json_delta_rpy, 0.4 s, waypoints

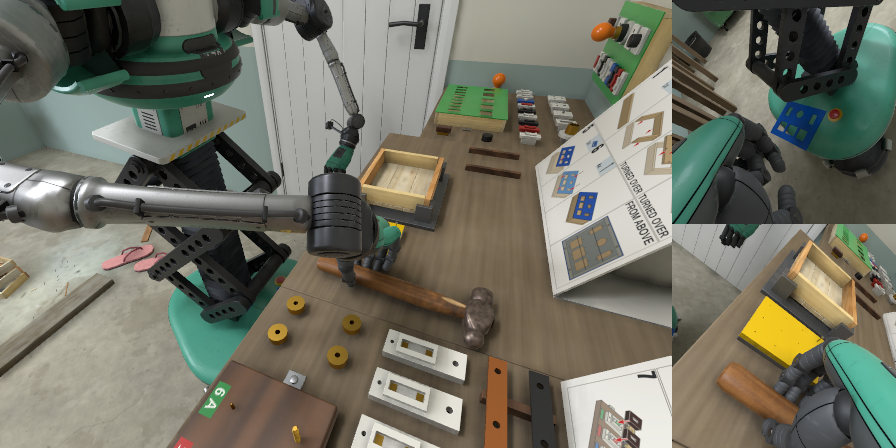R 497 -203 820, -1 5 -100, 1 100 5, 23, tips 17 27 124, 21 65 125, 5 65 125, -13 63 121, -28 62 110. L 213 372 586, 1 0 -100, 26 97 0, 5, tips 17 -32 106, 18 -61 107, 6 -44 74, -9 -40 66, -22 -38 59. Base. Camera 606 -530 1185, -31 72 -62, 92 39 -2

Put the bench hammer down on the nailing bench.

{"right": {"position": {"x": 0.6, "y": -1.0, "z": -4.5}, "rotation": {"roll": -0.1, "pitch": 0.0, "yaw": 0.0}, "grip": 0.30, "thumb": {"thumb_x": 0.1, "thumb_y": -3.4, "thumb_z": 0.3}, "index": {"index_x": 0.1, "index_y": 2.8, "index_z": -0.1}, "middle": {"middle_x": -0.2, "middle_y": 2.4, "middle_z": 0.2}, "ring": {"ring_x": 0.0, "ring_y": 2.2, "ring_z": 0.0}, "little": {"little_x": 0.0, "little_y": 3.1, "little_z": 0.0}}, "left": {"position": {"x": 0.6, "y": -0.1, "z": 0.0}, "rotation": {"roll": 0.0, "pitch": 0.1, "yaw": 0.0}, "thumb": {"thumb_x": -0.2, "thumb_y": 0.2, "thumb_z": 0.0}, "index": {"index_x": -0.3, "index_y": -0.5, "index_z": -0.2}, "middle": {"middle_x": 0.0, "middle_y": -0.1, "middle_z": 0.2}, "ring": {"ring_x": 0.0, "ring_y": 0.0, "ring_z": 0.1}, "little": {"little_x": 0.2, "little_y": 0.3, "little_z": -0.3}}, "base": {"forward": 0.2, "left": 0.0, "turn_left": 0.0}}
